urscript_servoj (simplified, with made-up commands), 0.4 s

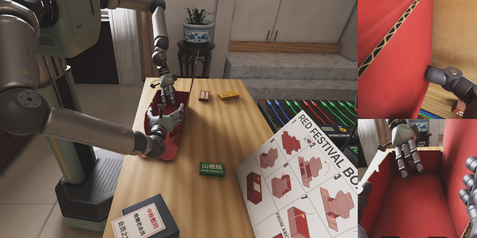R joints 47 54 -89 87 -4 57 130, 473 -101 108, -1 100 -3, 100 1 7, 116, tips 0 -68 145, 23 66 147, 0 66 147, -23 64 147. L joints 78 51 -120 120 -18 -32 39, 471 114 24, 41 -40 -82, 16 92 -36, 8, tips 0 18 129, 23 -79 144, 0 -8 128, -23 -78 145. Torso joints 732. Base. Camera 618 -817 586, -10 81 -58, 99 15 3
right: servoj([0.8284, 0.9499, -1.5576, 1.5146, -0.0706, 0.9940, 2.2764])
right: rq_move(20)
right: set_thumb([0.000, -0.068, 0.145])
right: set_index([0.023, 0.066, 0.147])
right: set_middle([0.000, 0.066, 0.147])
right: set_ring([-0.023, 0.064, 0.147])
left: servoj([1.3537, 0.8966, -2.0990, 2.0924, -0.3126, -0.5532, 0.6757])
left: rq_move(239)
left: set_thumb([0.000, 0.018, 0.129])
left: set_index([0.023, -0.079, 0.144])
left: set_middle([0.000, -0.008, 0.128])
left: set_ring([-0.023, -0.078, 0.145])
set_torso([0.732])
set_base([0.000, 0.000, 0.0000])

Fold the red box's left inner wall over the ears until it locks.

right: servoj([0.8250, 0.9470, -1.5592, 1.5085, -0.0718, 0.9972, 2.2784])
right: set_thumb([0.000, -0.069, 0.145])
right: set_middle([0.000, 0.067, 0.147])
right: set_ring([-0.023, 0.069, 0.145])
left: servoj([1.3327, 0.9220, -2.1081, 2.0917, -0.2325, -0.5222, 0.5957])
left: rq_move(255)
left: set_thumb([0.000, 0.000, 0.118])
left: set_index([0.023, -0.078, 0.144])
left: set_middle([0.000, 0.010, 0.114])
